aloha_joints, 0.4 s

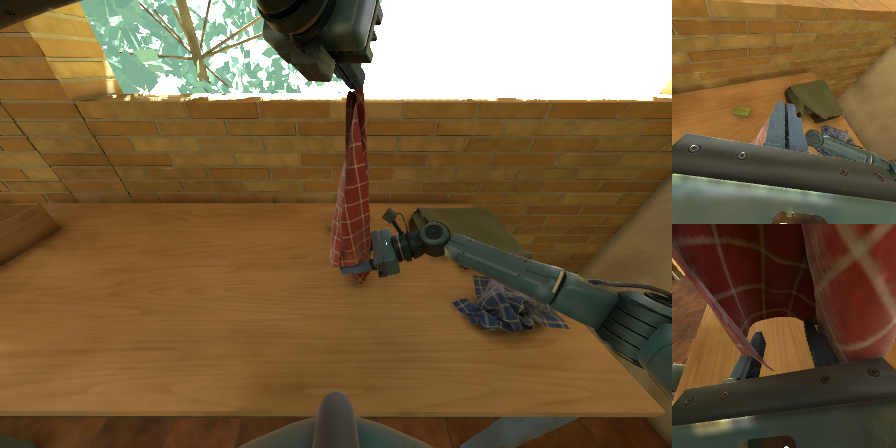R joints 61 40 -74 87 130 -43 -72, 510 -25 119, 7 92 -38, 100 -8 1, 50. L joints 128 26 -86 102 80 -65 58, 494 -26 497, 75 -43 -49, -50 -87 1, 2. Torso joints 372. Base. Head 0 36. Camera 117 0 515, 81 0 -59, 0 -100 0
[2.228, 0.460, -1.493, 1.775, 1.392, -1.129, 1.005, 0.02, 1.062, 0.702, -1.293, 1.526, 2.263, -0.751, -1.254, 0.46, 0.372, 0.000, 0.000, 0.000, 0.000, 0.629]

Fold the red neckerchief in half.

[2.191, 0.496, -1.466, 1.772, 1.441, -1.076, 0.884, 0.00, 1.071, 0.673, -1.285, 1.468, 2.274, -0.779, -1.273, 0.46, 0.372, 0.000, 0.000, 0.000, 0.000, 0.629]
